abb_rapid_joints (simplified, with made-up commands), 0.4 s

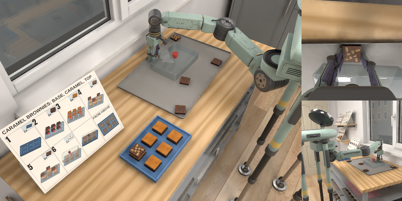R joints 45 96 -86 68 -86 96 -147, 846 -112 24, 0 0 -100, -16 -99 0, 49. Torso joints 609. Base. Camera 340 1008 989, 29 -61 -74, -90 -43 0
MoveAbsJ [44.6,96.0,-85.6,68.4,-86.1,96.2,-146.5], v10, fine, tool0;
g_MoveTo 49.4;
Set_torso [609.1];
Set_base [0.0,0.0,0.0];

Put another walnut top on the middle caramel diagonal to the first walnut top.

MoveAbsJ [43.9,98.9,-83.9,66.6,-84.3,99.0,-147.1], v100, fine, tool0;
g_MoveTo 45.5;
